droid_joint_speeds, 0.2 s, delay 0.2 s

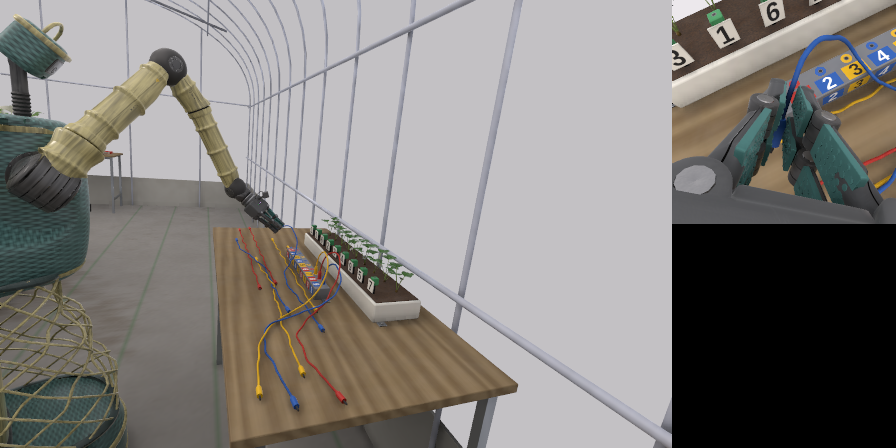R joints 141 -9 1 114 -106 -32 -2, 808 -270 133, 58 -52 -63, -81 -45 -37, 10. Torso joints 565. Base. Camera -38 -1442 498, 70 68 -23, 71 -69 10

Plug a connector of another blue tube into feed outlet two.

[-0.19, 0.03, -0.17, 0.17, -0.86, -0.69, 0.42, 1.00, 0.002, 0.000, 0.000, 0.00]
